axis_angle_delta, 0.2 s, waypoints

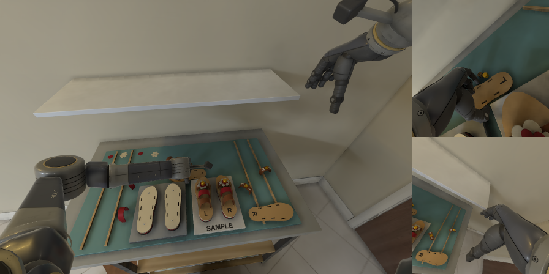R 484 -256 480, 0 0 -100, 100 0 0, 96, tips 15 -12 123, 21 106 124, 4 106 125, -13 107 122, -28 104 102. L 548 112 21, 0 0 -100, -99 -16 0, 41, tips 15 -8 118, 15 -85 119, 6 -44 74, -10 -40 66, -21 -39 60. Base. Camera 117 4 669, 73 4 -68, 5 -100 0

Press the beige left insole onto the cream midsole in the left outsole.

right position: 0.0 0.1 0.0; rotation: -0.34 -0.94 0.02 0.1
left position: -0.1 -0.1 -0.9; rotation: -0.20 0.69 0.70 0.7; gripper: 2.9; thumb: 0.1 -0.8 -1.1; index: 0.1 0.9 -1.1; middle: 0.0 0.0 0.0; ring: 0.0 0.0 0.0; little: 0.1 0.0 -0.1
base: 0.0 0.0 0.0
